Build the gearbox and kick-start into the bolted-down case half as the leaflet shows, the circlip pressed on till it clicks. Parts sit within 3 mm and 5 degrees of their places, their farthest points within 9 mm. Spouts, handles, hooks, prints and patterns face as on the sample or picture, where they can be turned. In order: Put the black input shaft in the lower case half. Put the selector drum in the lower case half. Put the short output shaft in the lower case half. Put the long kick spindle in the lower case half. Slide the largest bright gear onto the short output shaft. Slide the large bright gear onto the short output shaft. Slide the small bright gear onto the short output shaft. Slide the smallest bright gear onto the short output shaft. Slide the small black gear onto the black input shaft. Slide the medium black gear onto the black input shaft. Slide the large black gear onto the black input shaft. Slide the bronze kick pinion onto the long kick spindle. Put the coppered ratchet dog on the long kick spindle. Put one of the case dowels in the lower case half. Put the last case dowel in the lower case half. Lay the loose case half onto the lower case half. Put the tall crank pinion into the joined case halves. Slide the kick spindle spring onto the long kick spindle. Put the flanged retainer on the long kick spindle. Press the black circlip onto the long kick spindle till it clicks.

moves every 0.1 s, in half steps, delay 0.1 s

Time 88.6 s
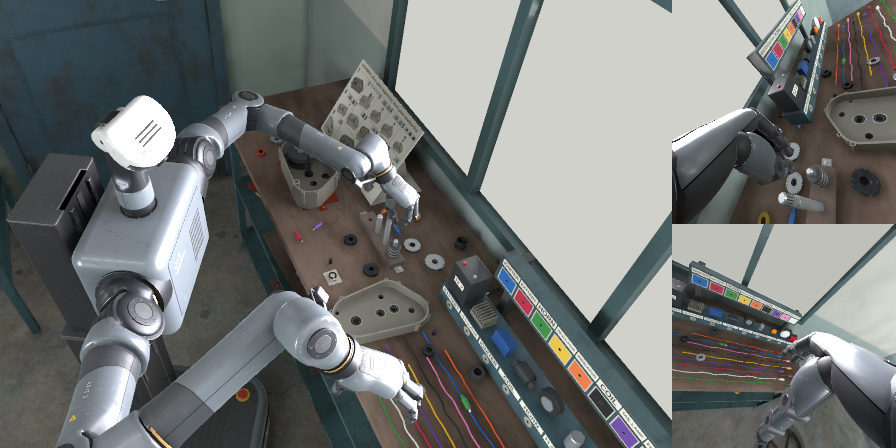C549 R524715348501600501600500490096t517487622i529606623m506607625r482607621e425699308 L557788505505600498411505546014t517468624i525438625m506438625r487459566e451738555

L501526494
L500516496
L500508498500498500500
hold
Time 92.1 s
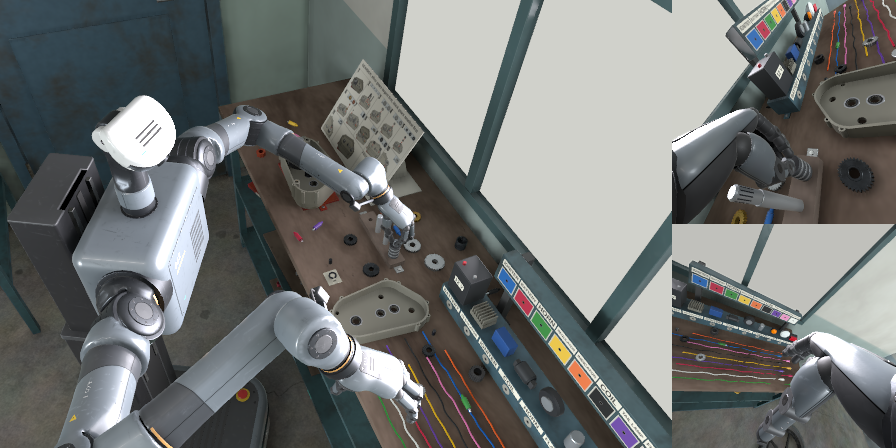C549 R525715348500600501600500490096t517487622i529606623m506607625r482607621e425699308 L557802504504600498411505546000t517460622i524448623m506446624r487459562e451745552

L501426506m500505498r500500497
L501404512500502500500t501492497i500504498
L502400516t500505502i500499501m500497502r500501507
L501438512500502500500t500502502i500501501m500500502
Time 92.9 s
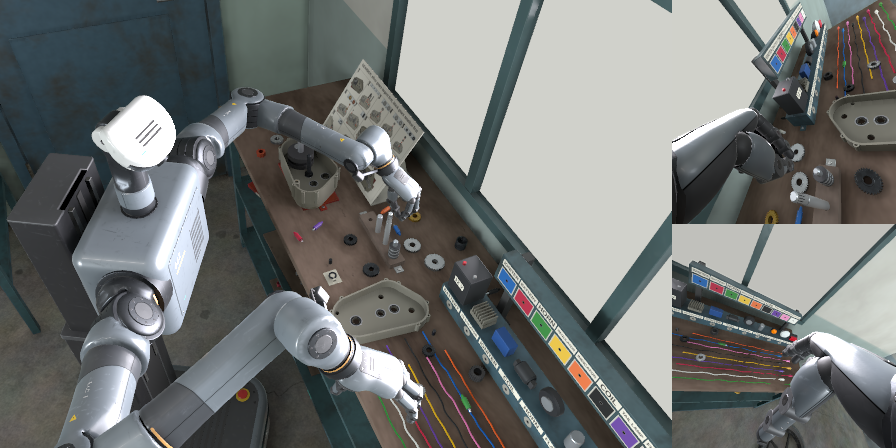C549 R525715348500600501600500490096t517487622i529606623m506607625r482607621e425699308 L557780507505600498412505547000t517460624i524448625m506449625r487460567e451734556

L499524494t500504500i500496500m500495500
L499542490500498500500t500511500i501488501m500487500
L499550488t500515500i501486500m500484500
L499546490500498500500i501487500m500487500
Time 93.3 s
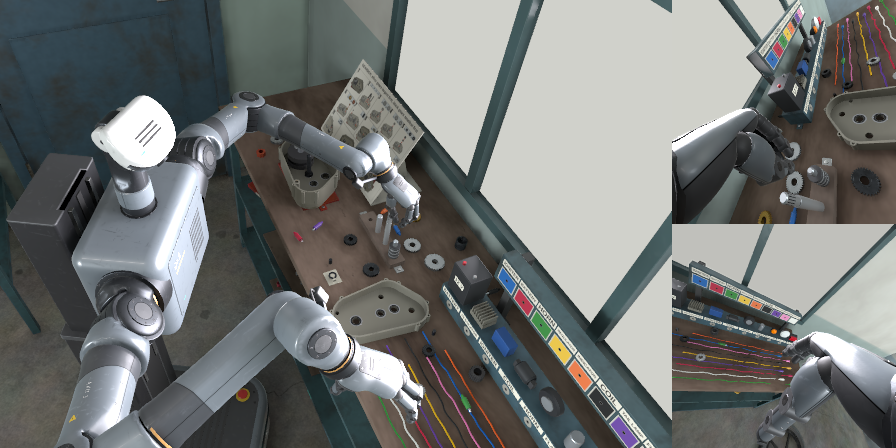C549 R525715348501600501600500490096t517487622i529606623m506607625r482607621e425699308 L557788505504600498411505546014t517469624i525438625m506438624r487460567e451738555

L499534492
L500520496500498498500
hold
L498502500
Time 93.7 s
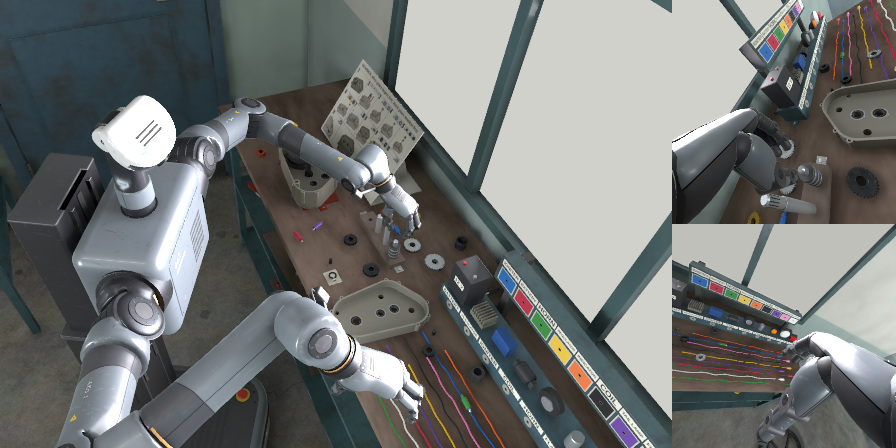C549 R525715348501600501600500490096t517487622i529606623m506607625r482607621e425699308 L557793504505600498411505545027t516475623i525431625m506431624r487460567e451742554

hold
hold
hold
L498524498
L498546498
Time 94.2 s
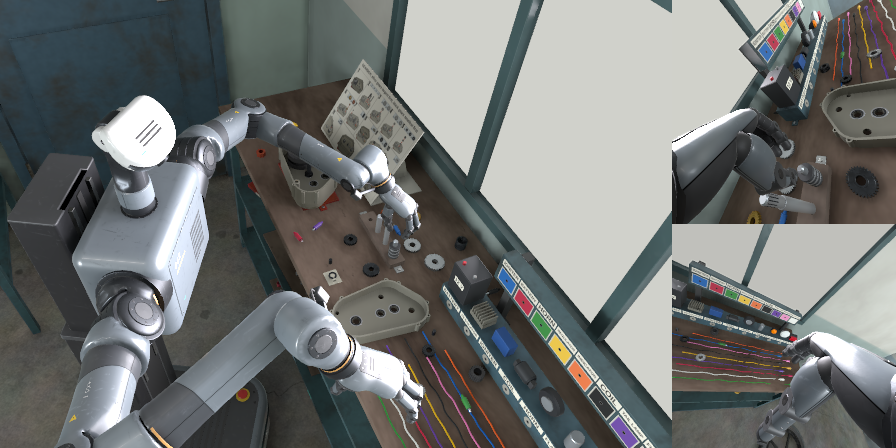C549 R525715348500600501600500490096t517487622i529606623m506607625r482607621e425699308 L557794504505600498411506545028t516475623i525431625m506431624r487460567e451742553

L498544500
L500530500
L500522500
L498518500
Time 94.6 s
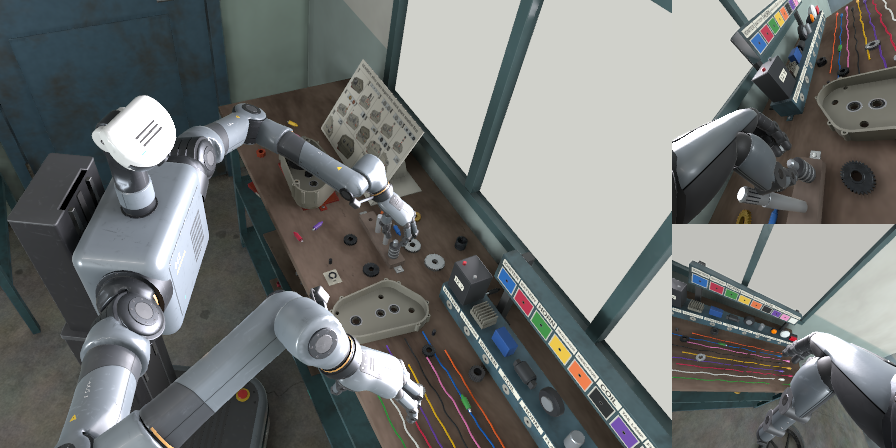C549 R525715348500600500600500490096t517487622i529606623m506607625r482607621e425699308 L557802504505600498411506545028t516475623i525431625m506431624r487460567e451746552

L498514500
L500508500
L500504500
hold
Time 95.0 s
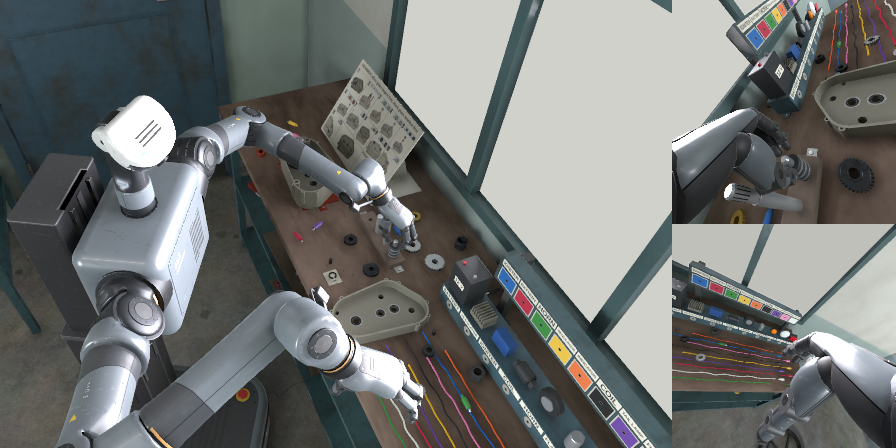C549 R525715348501600501600500490096t517487622i529606623m506607625r482607621e425699308 L557805504505600498411505545028t516475623i525431625m506431624r487460567e451747552

hold
hold
Lt500494500i499506500m500504500
hold
Lm500504500
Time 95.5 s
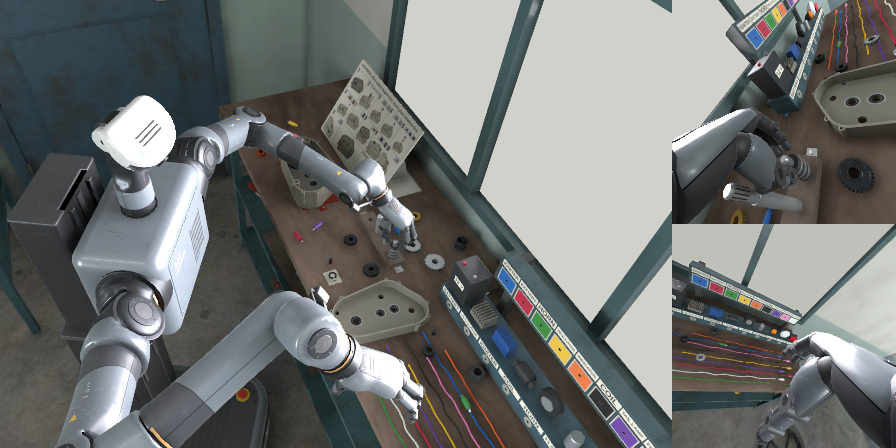C549 R525715348500600501600500490096t517487622i529606623m506607625r482607621e425699308 L557805504505600498411505545021t516472624i525435625m506434624r487460567e451747552

Lt500495500i499506500m500505500
Lt500496500i499506500
Lt500496500i499506500m500505500
Lt500496500i499507499m500505500
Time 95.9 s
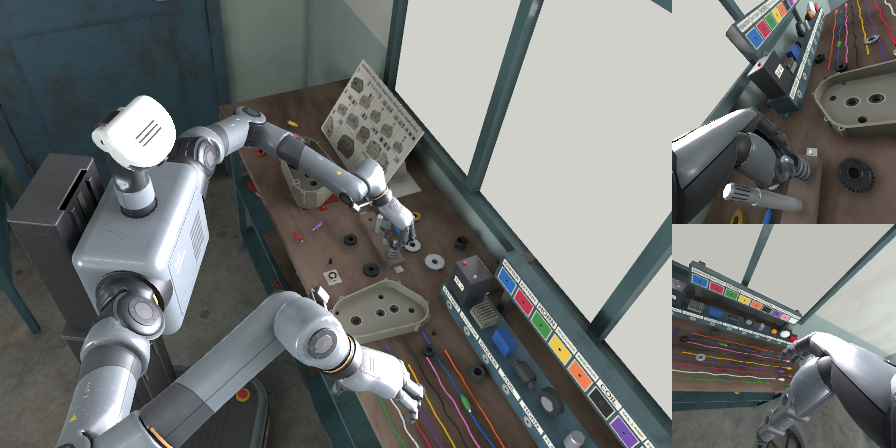C549 R525715348501600501600500490096t517487622i529606623m506607625r482607621e425699308 L557805504505600498411505545010t516467624i524442625m506439624r487460567e451747552

Lt501500500i499506500m500505500
Lt500501500i500501500m500505500
Lt501497499i500502499m500500499
Lt501489497i500504498m500502499r500499499
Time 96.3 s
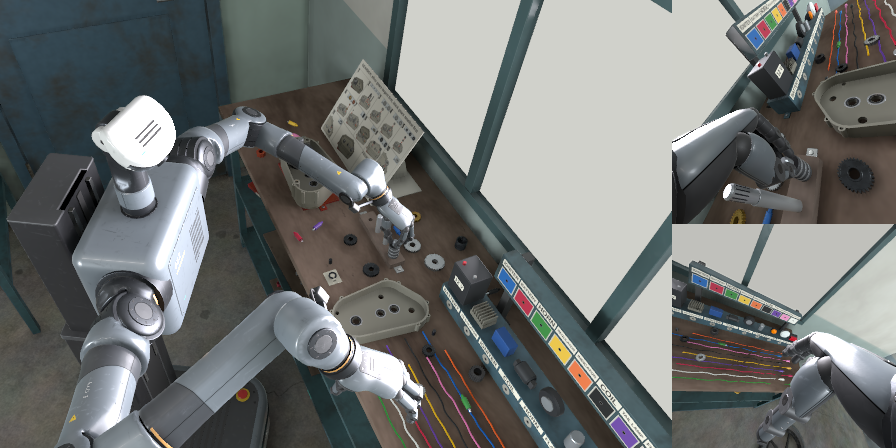C549 R525715348501600501600500490096t517487622i529606623m506607625r482607621e425699308 L557805504505600498411506545008t517468624i524445625m506443625r487460567e451747552

Lt502483495i499507497m500504497r500500497
L500500500t501486496
Lm500506497r500500497
L500496500t501486495i499508497m500507497r500500497
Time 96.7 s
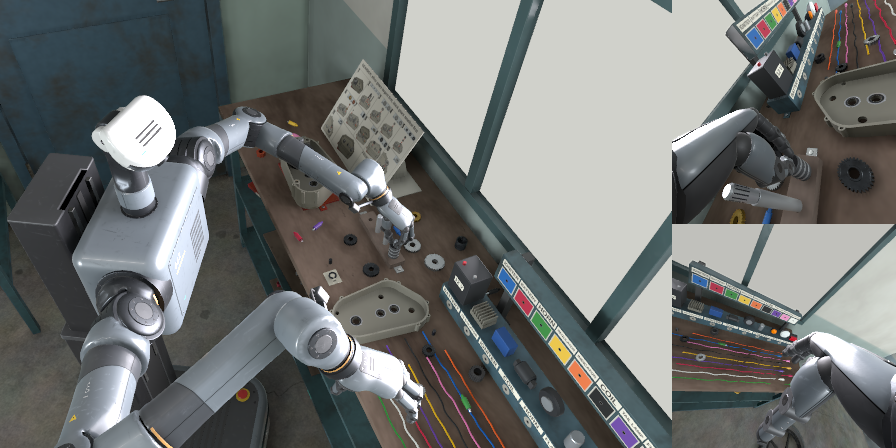C549 R525715348501600501600500490096t517487622i529606623m506607625r482607621e425699308 L557805504505600498411505545004t517464623i524445625m506442624r487460564e451747552

L500476500t502484495i499509497m500508497r500500497
L500450502500502500500t502483494i499510496m500508496r500500497
L503420508t503480493i499510496m500510495r500500497
L502398514500502500500t503478491i499511495m500511494
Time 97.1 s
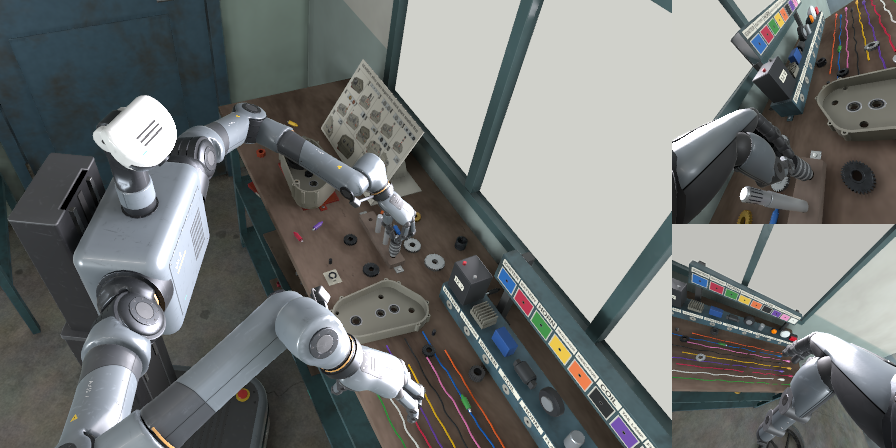C549 R525715348500600500600500490096t517487622i529606623m506607625r482607621e425699308 L557796505505600498411505546003t516464623i524447624m506442624r487460560e451742554

L502388516500504500500t503477491m500512494r500499497
L505392522500506502500i499511496m500513494
L507402537500508502500
L507414556500510500500r500499499
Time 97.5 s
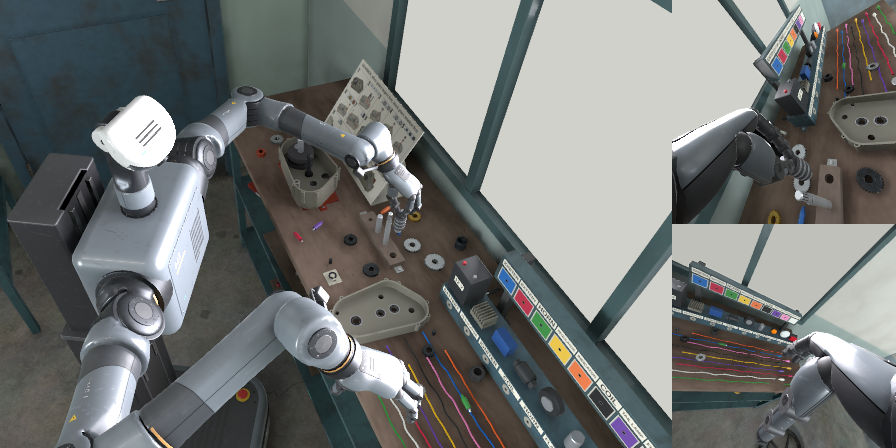C549 R525715348500600501600500490096t517487622i529606623m506607625r482607621e425699308 L558773510504600498413505549002t516463623i524447624m506442625r487459558e451731556

L505448578500514500500
L503482594500518500500
L498504603500520500500
L490512602502520500500
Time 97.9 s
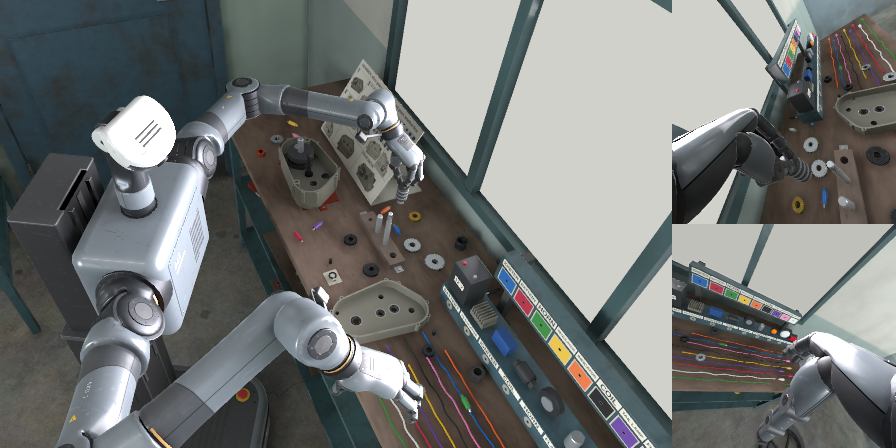C549 R525715348501600501600500490096t517487622i529606623m506607625r482607621e425699308 L558767530504600497420505560002t516463623i524447624m506442625r487458557e450728557

L480514599502520500500
L470512598502520500500
L457514594502520502500e492498503
L448514589502520502500e484494504
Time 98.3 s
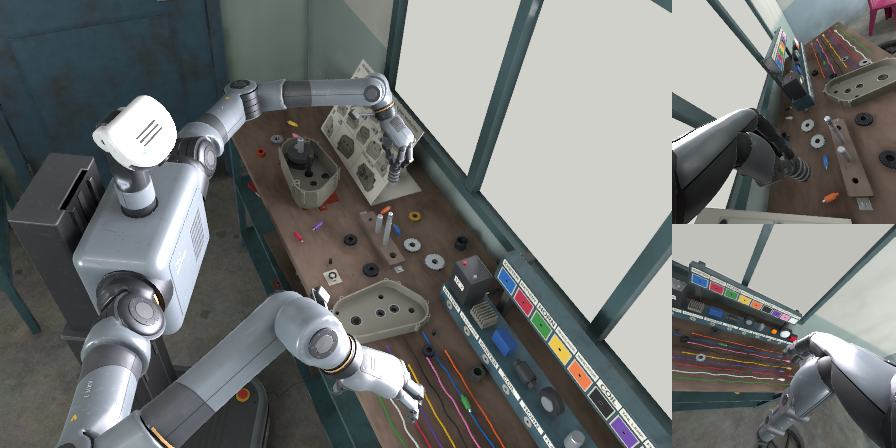C549 R525715348500600501600500490096t517487622i529606623m506607625r482607621e425699308 L552771552504600497431505572002t516463623i524447624m506442625r487458557e448729557

L437514580500518500500e475496507
L430514571500518500500e473494509
L419514564502520502500e465486510
L414512557502520502500
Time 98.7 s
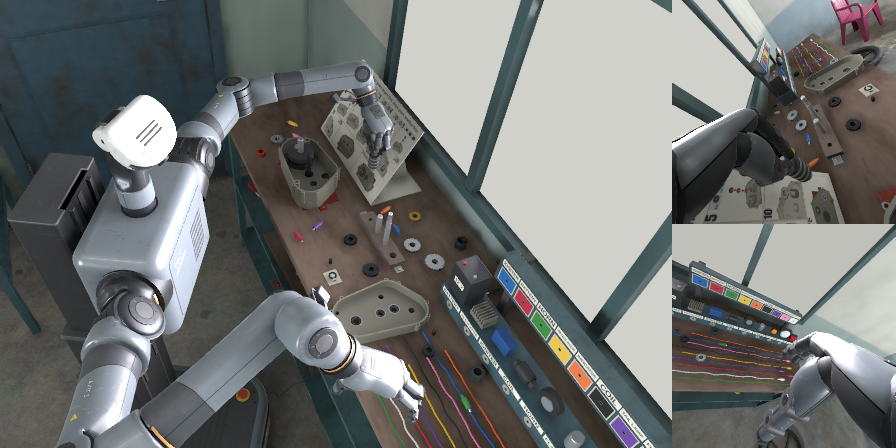C549 R525715348500600500600500490096t517487622i529606623m506607625r482607621e425699308 L537775568504600497442505581002t516463623i524448624m506442625r487458557e442728559

L407514548500520502500
L406516540500520502500
L409530533500520502500m500514493r500499499
L417544526500518502500e458506503
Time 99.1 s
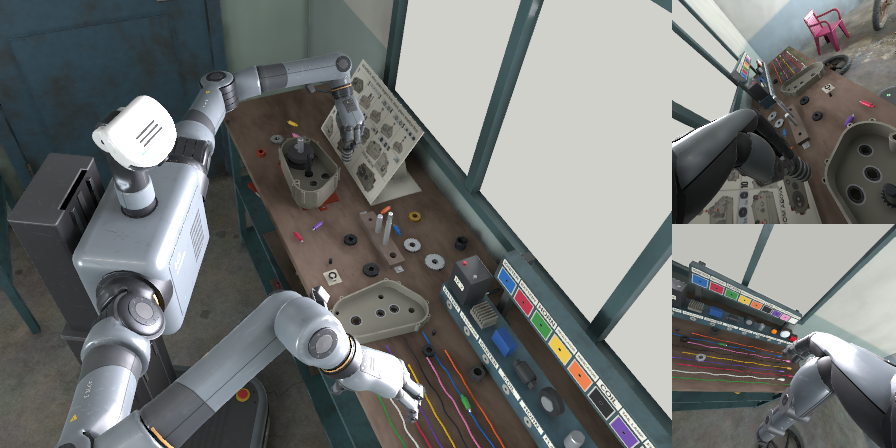C549 R525715348500600501600500490096t517487622i529606623m506607625r482607621e425699308 L517780578503600497455504589002t516463623i524448624m506442625r487458557e431727561

L437554516500512502500e466510500
L465554508500506500500e482516498
L482542502500504500500e496518498
L490526501
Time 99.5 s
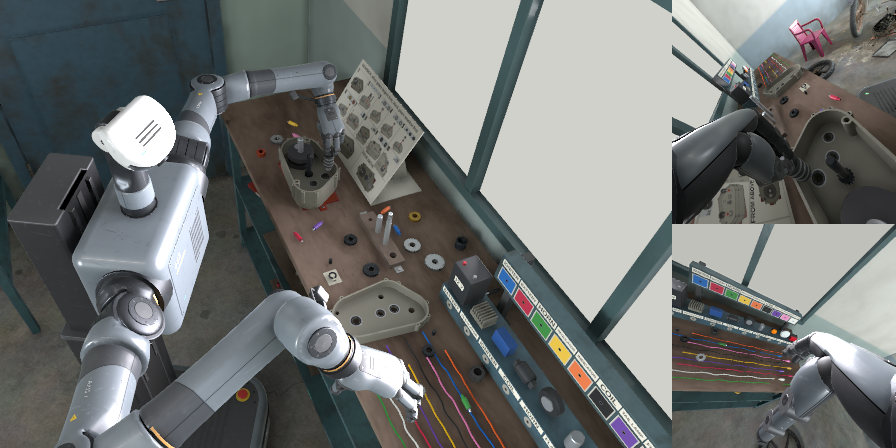C549 R525715348500600500600500490096t517487622i529606623m506607625r482607621e425699308 L507791581503600496461505592002t516463623i524448624m506442625r486457556e426730561

L496510498
L498502498
hold
hold
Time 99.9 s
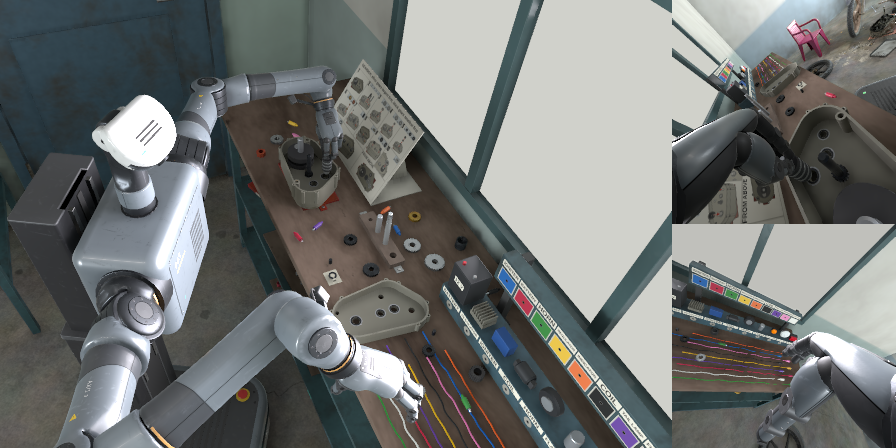C549 R525715348500600500600500490096t517487622i529606623m506607625r482607621e425699308 L507793581503600496461504592002t516463623i524448624m506442625r486457556e426731561

hold
hold
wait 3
L498498500
L498502500
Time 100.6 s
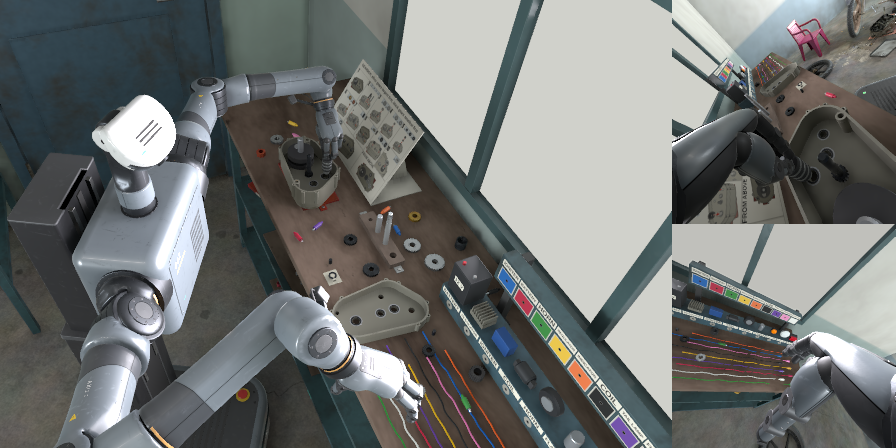C549 R525715348500600500600500490096t517487622i529606623m506607625r482607621e425699308 L507793581503600496461504592002t516463623i524448624m506442625r486457556e426731561

L496504500
L496506498498500498500
L496506498i499509496m500515492
L496506500
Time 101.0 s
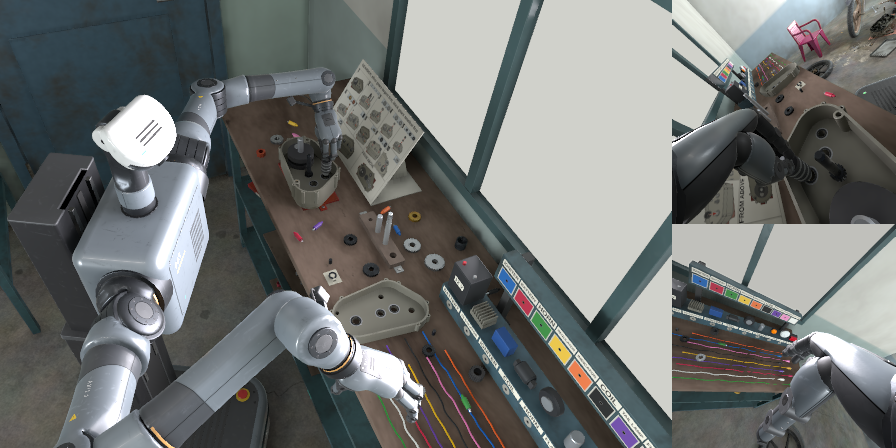C549 R525715348500600500600500490096t517487622i529606623m506607625r482607621e425699308 L506795581503600495461506592002t516463623i524448624m506442625r486457556e426732561

L498506500500500498500
L500508498
L500508498
L500506500
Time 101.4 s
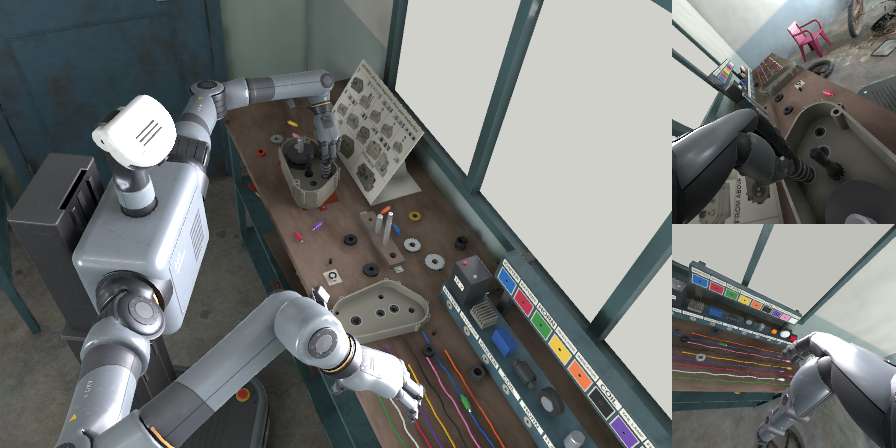C549 R525715348500600500600500490096t517487622i529606623m506607625r482607621e425699308 L506798581504600495461506592002t516463623i524448624m506442625r486457556e425734560

L500506500
L498508498
L498510498
L500508500
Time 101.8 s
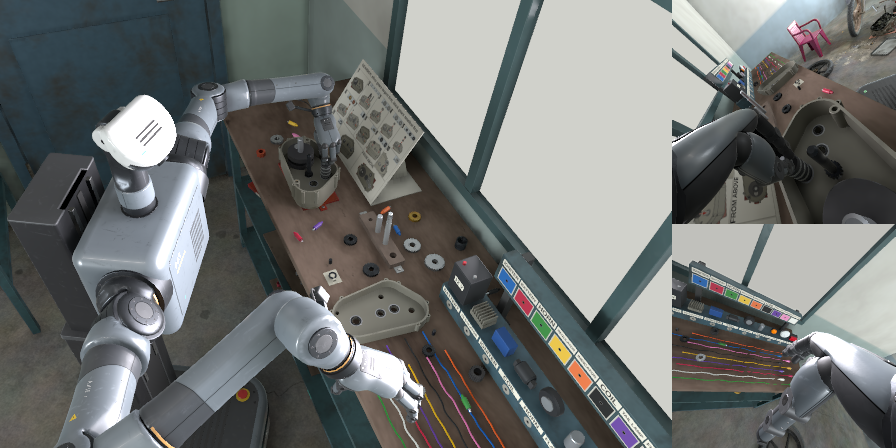C549 R525715348500600500600500490096t517487622i529606623m506607625r482607621e425699308 L506800581504600495461506592002t516463623i524448624m506442625r486457556e426735560

L500508500
L500508500
L500504500
L498496500
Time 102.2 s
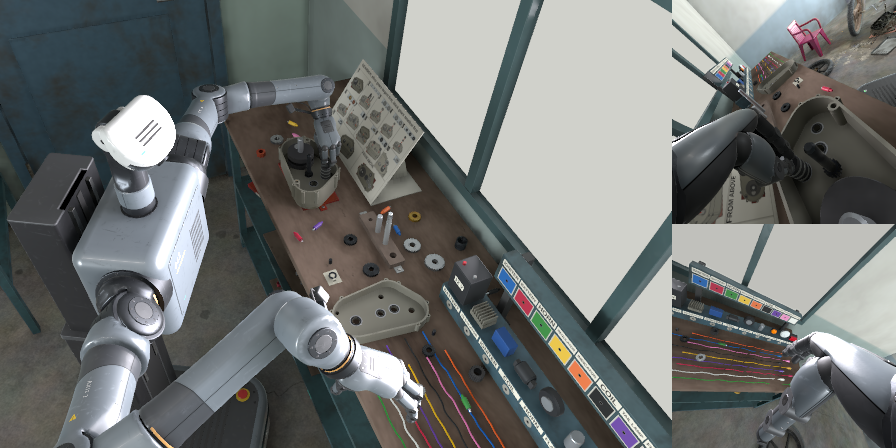C549 R524715348501600501600499490096t517487622i529606623m506607625r482607621e425699308 L506801581504600495461506592002t516463623i524448624m506442624r486457556e426736560

hold
L500498500
hold
hold
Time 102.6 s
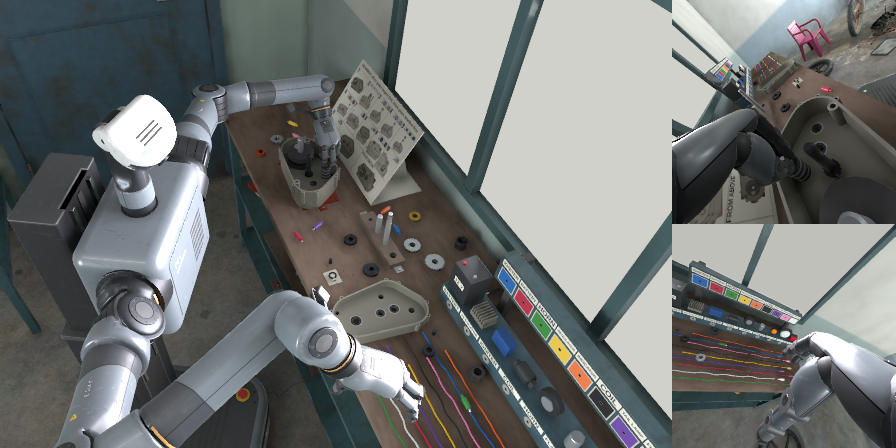C549 R525715348500600500600500490096t517487622i529606623m506607625r482607621e425699308 L506801581504600495461506592002t516463623i524448624m506442624r486457556e426736560

hold
L500500500t502487496i500505498m500509496
Lt500499500i500501500m500501500
Lt500501500i500499500m500499500
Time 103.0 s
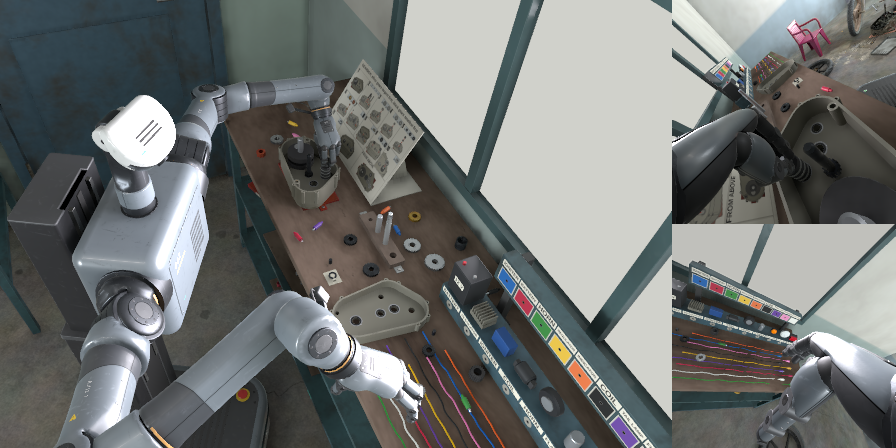C549 R525715348501600500600500490096t517487622i529606623m506607625r482607621e425699308 L506801581504600495461506592003t516464624i524447624m506442625r486457556e426736560

L500500500t500501500i500498500m500498500
Lt500501499i500498499m500498499
Lt500502499i500497500m500498499
Lt501507499i501488500m500493499r500501503
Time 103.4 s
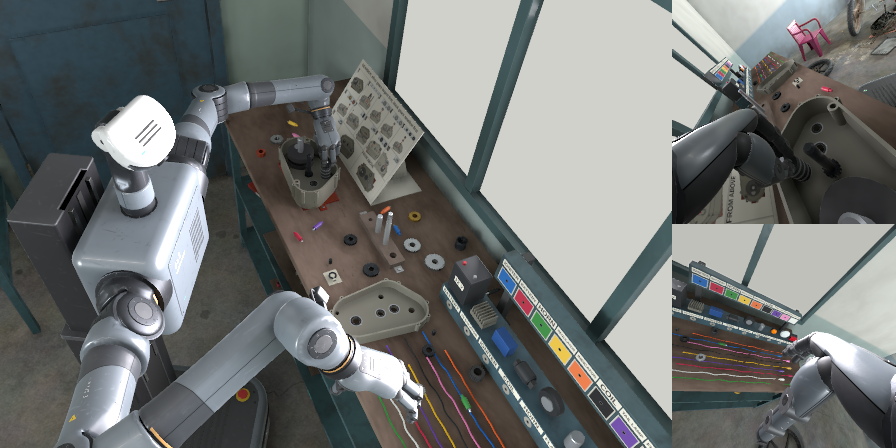C549 R525715348500600501600500490096t517487622i529606623m506607625r482607621e425699308 L506801581504600495461506592008t516466623i524445624m506439624r486457556e426736560

Lt501507500i501486500m500493500r500501505
Lt501504500i501487500m500496500r500501505
Lt500501501i500496501m500500501r500501505
Li500501501r500501505
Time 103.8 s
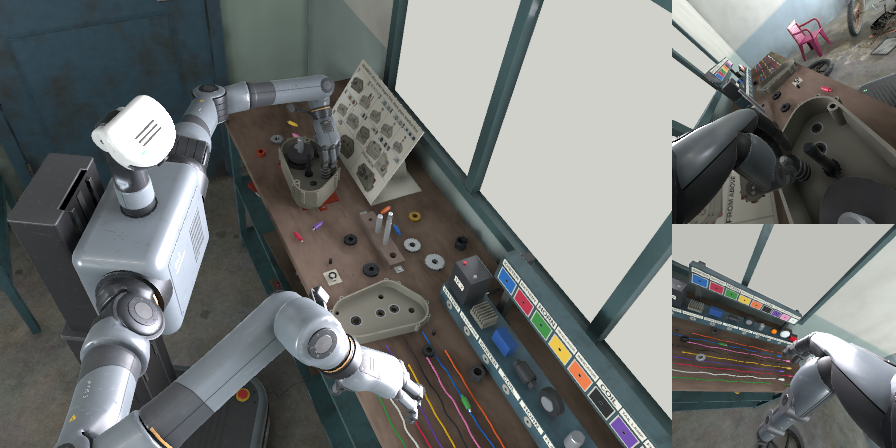C549 R525715348501600501600500490096t517487622i529606623m506607625r482607621e425699308 L506801581504600495461506592023t517472623i526431624m506433624r487459561e426736560

Lr500501505e500522496
Li500502500m500501500e499544490
Le500550486
Le504550483
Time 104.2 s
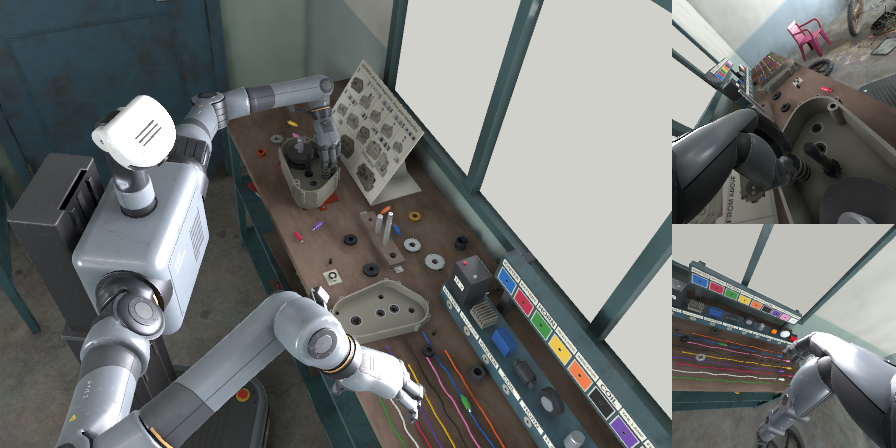C549 R525715348501600501600500490096t517487622i529606623m506607625r482607621e425699308 L506801581504600495461506592021t516472624i525434625m506434625r487460566e426743558

Le506542485
hold
hold
hold
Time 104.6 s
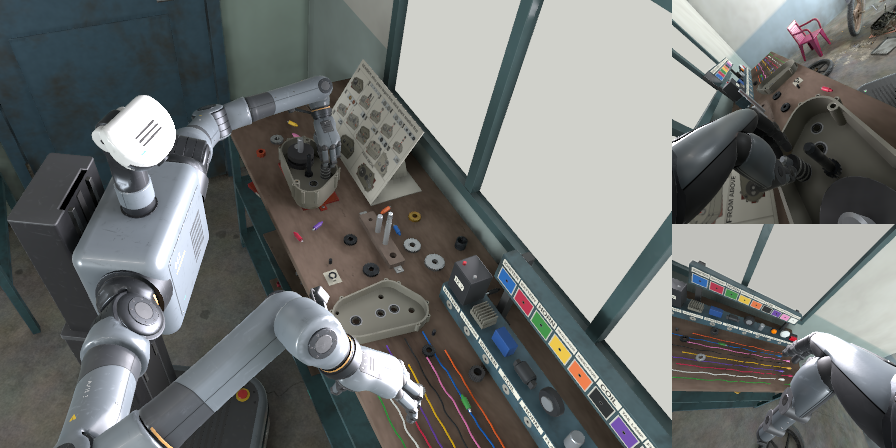C549 R525715348500600500600500490096t517487622i529606623m506607625r482607621e425699308 L506801581504600495461506592021t516472624i525434625m506434625r487459566e427749556

L502478498t500502500i500498500m500498500
L505456493500498500500t500504500i500497500m500497500
L517454474500486500500
L533464454500476502500
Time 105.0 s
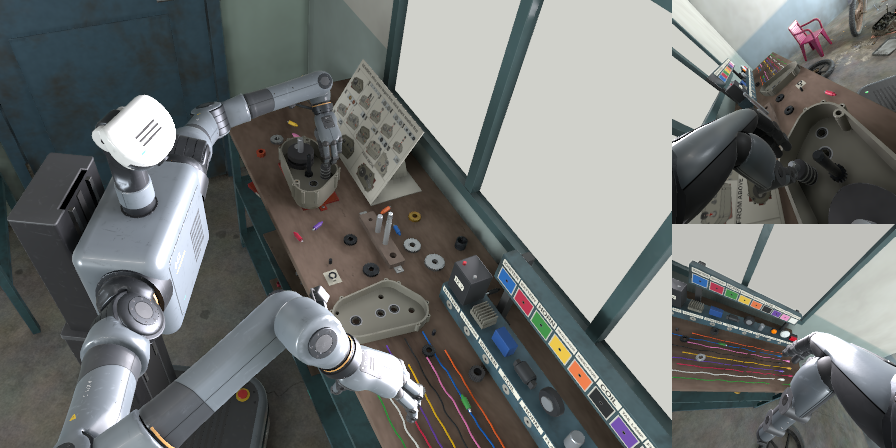C549 R525715348500600500600500490096t517487622i529606623m506607625r482607621e425699308 L508794578504600496457506590027t516475624i525432625m506432625r487459566e424747556

L543480442500468500500
L547496438500464500500
L547504436500464500500
L549504436500466500500
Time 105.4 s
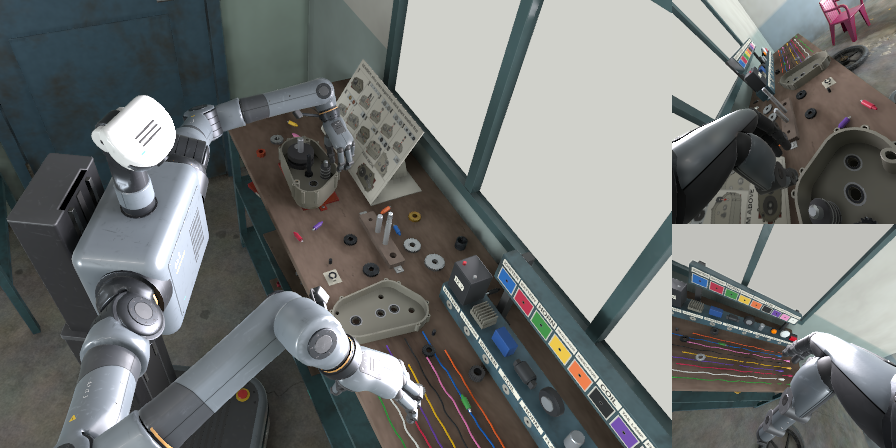C549 R525715348500600500600500490096t517487622i529606623m506607625r482607621e425699308 L518792565504600497435505576028t516476624i526431625m506431625r487459566e420750555

L549506436500464500500
L549506436500464500500
L549504436500464500500
L549504436500464498500
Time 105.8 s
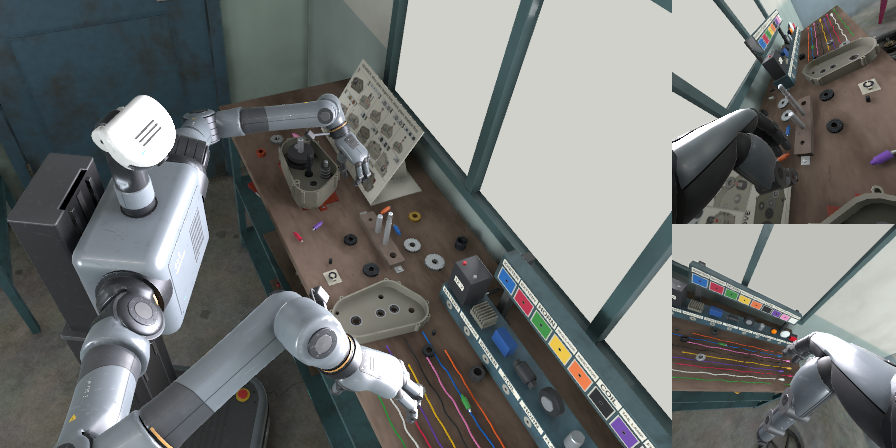C549 R524715348501600500600500490096t517487622i529606623m506607625r482607621e425699308 L528793551504600498417504555028t516476624i526431625m506431625r487459566e420752554

L549504436500464498500
L547504436500464500500
L547504438500466500500
L545504440500466500500
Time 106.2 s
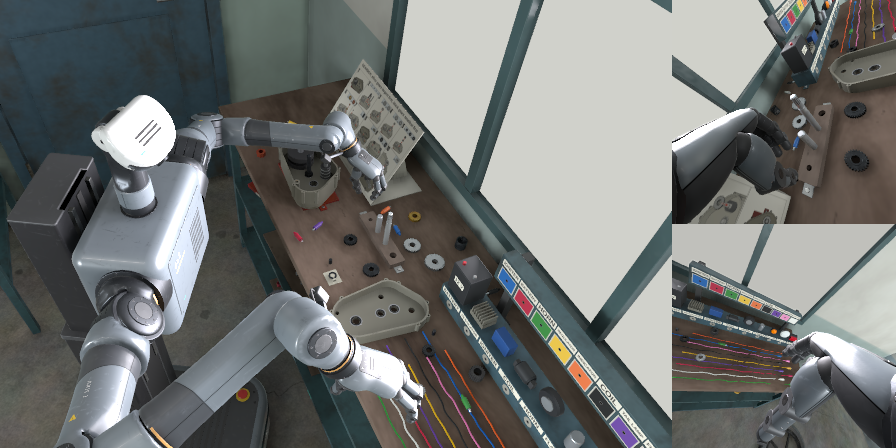C549 R524715348501600500600500490096t517487622i529606623m506607625r482607621e425699308 L539794537504600499405504531028t516476624i526431625m506431625r487459566e426754553

L538504449500470500500
L531502458500478498500
L521502473500486498500
L510502485500492500500
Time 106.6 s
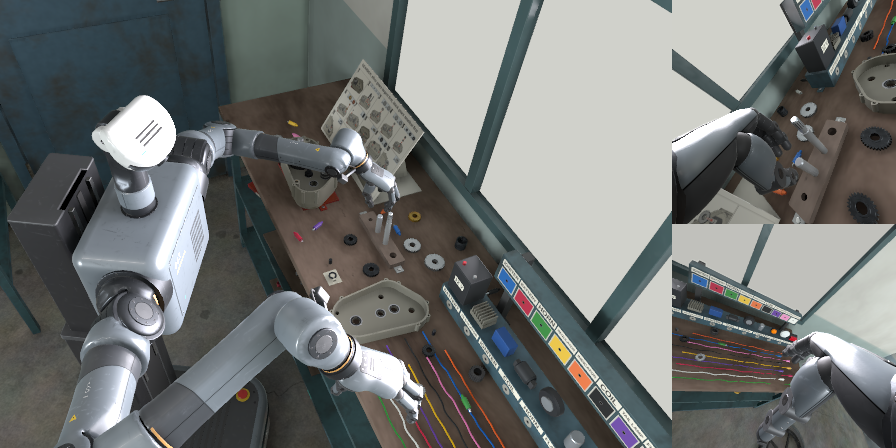C549 R525715348500600500600500490096t517487622i529606623m506607625r482607621e425699308 L546794527504600500401504514028t516476624i526431625m506431625r487459566e432759550

L503500494500496500500
hold
hold
hold
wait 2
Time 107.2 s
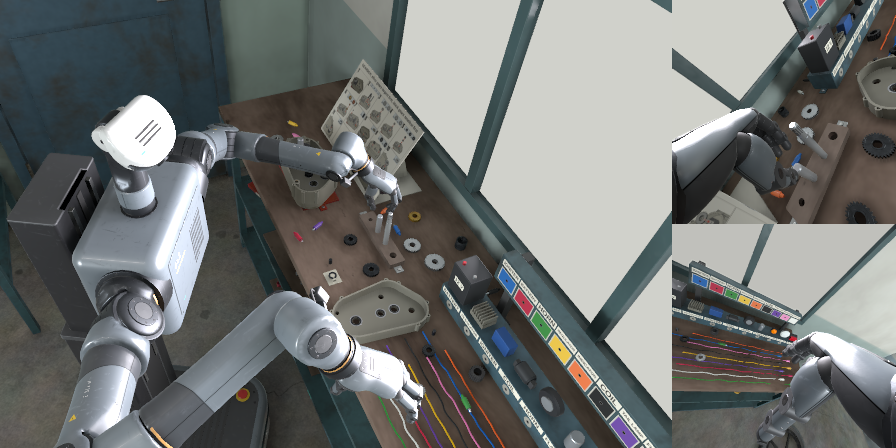C549 R525715348500600501600500490096t517487622i529606623m506607625r482607621e425699308 L547794527504600500401504512028t516476624i526431625m506431625r487459566e433759550

hold
L500502500
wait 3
L502518502500498498500
L502538504
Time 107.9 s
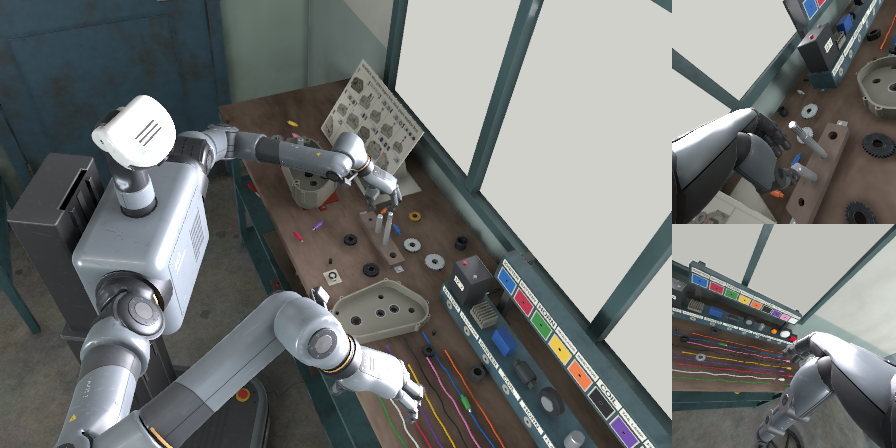C549 R525715348501600501600500490096t517487622i529606623m506607625r482607621e425699308 L547795527505600500401505512028t516476624i526431625m506431625r487459566e433760549

L500540504
L500530502
L500524498
L500518500
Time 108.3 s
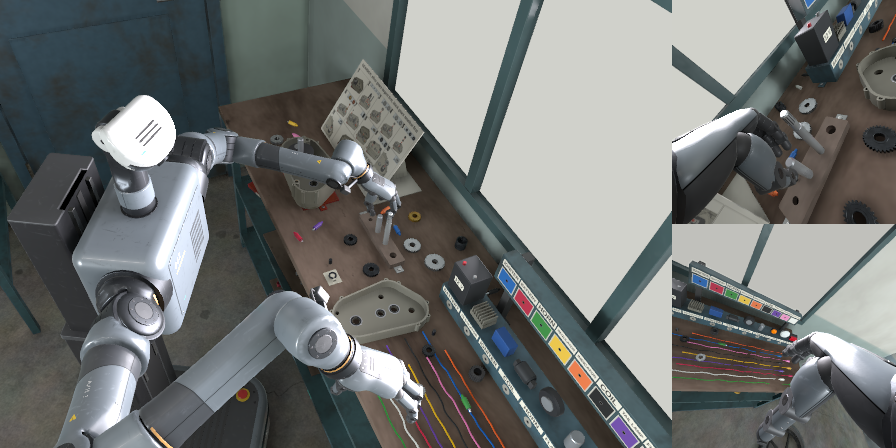C549 R525715348500600500600500490096t517487622i529606623m506607625r482607621e425699308 L547803527505600500401505512028t516476624i526431625m506431625r487459566e432763548

L500512502
L500510500
hold
hold
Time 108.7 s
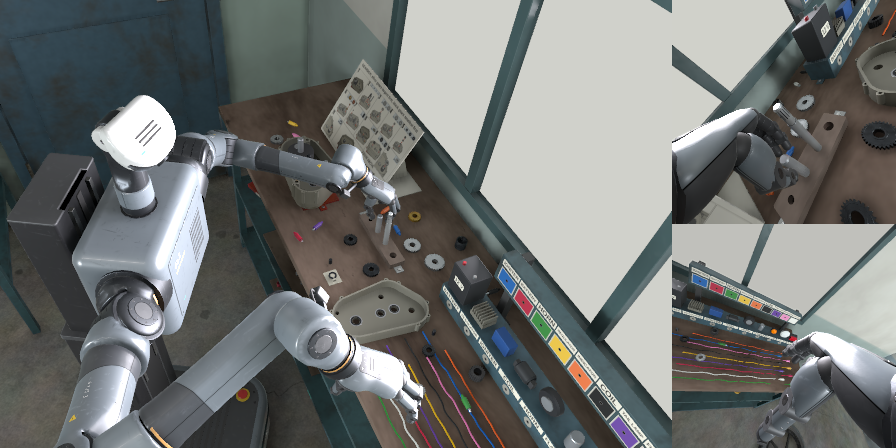C549 R525715348501600501600500490096t517487622i529606623m506607625r482607621e425699308 L547806527505600500401505511028t516476624i526431625m506431625r487459566e432763547

hold
L500500500t500493500i499506500m500506500
hold
Li499506500m500506500
Lt500494500i499506500m500506500
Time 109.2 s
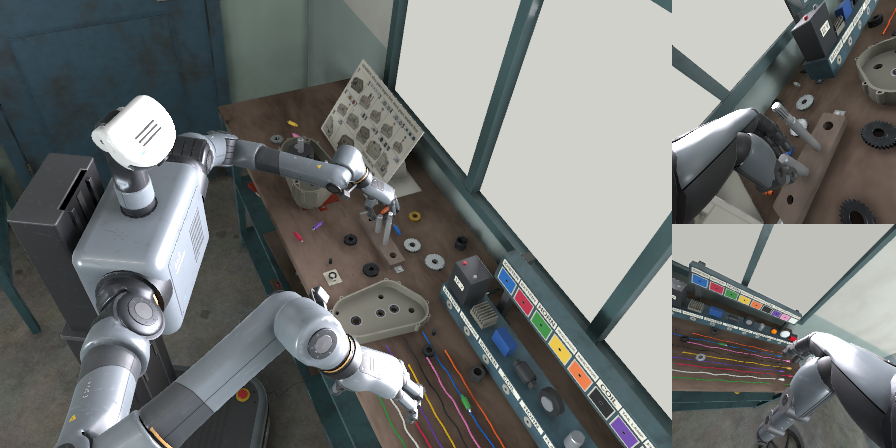C549 R525715348501600501600500490096t517487622i529606623m506607625r482607621e425699308 L547806527505600500401505511018t516471624i525436625m506436625r487459566e432763547

Lt500495500i499506500m500506500
Lt500495500i499506500m500506500
Lt500500499i500502499
Lt501491497i500504498m500503498
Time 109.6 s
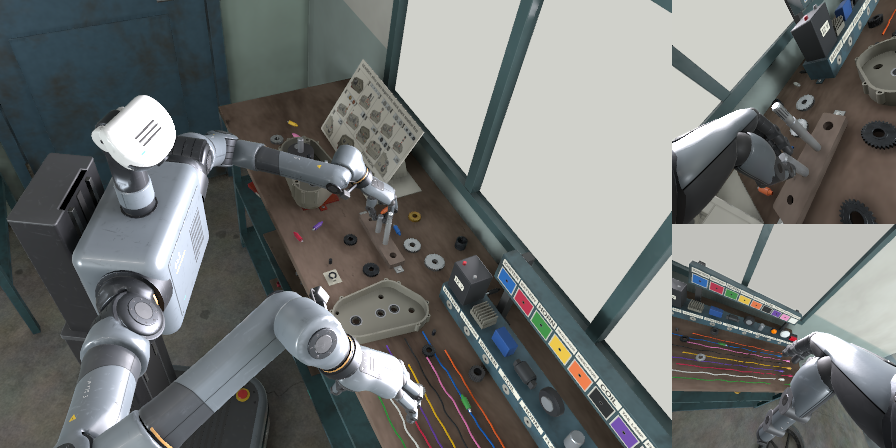C549 R524715348501600501600500490096t517487622i529606623m506607625r482607621e425699308 L547806527505600500401505511010t516468625i525441626m506442626r487459566e432763547

Lt502484494i499507497m500506496r500500497
Lt503478493i499509497m500508496
Lm500508496
Lt502482494i499510497r500500497
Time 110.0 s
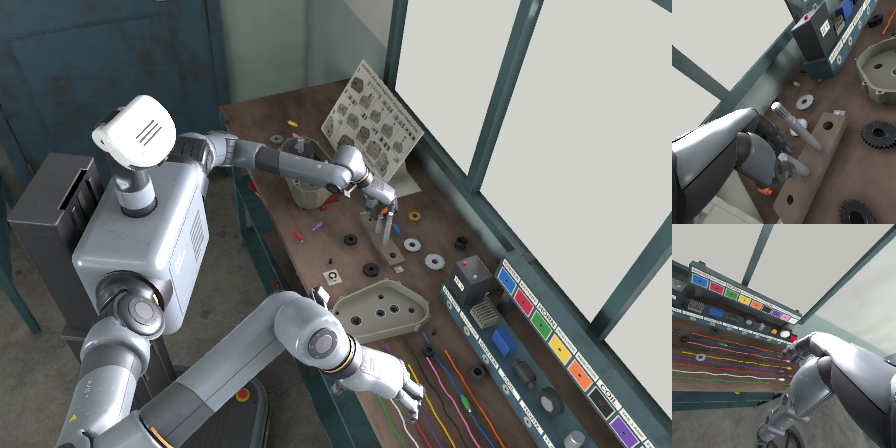C549 R525715348500600500600500490096t517487622i529606623m506607625r482607621e425699308 L547806527505600500401505511007t517466623i525441625m506442625r487459564e432763547

hold
Li499511496r500500497
L500496500
L498476500r500500497
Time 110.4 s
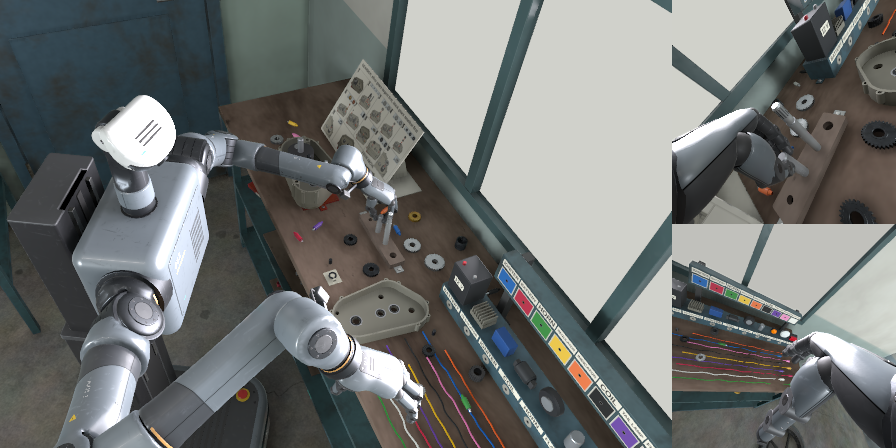C549 R525715348500600501600500490096t517487622i529606623m506607625r482607621e425699308 L547806527505600500401505511007t517465623i525441625m506442625r487459561e432763547

L496454502
L478438519500504500500
L458432537500508500500r500499498
L440444554500512500500
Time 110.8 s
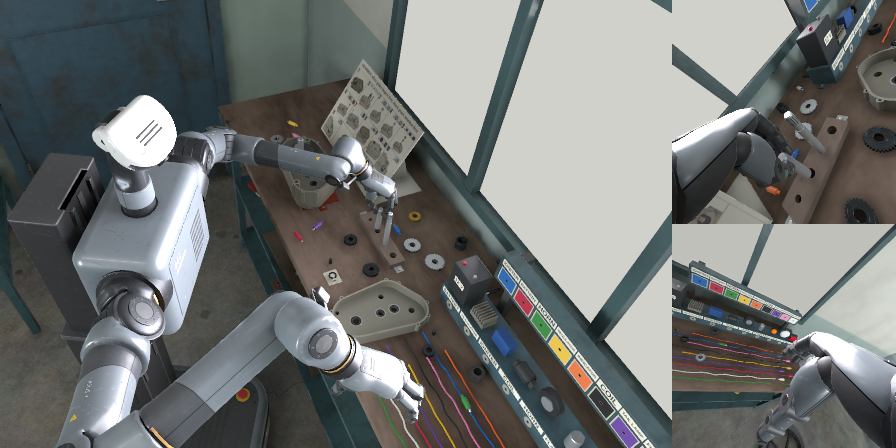C549 R525715348500600501600500490096t517487622i529606623m506607625r482607621e425699308 L544795530506600500401505513007t517465623i525441625m506442625r487459558e428757551

L427460563500514500500
L423468566500516500500r500499499
L424470568500516502500
L426470567500514502500
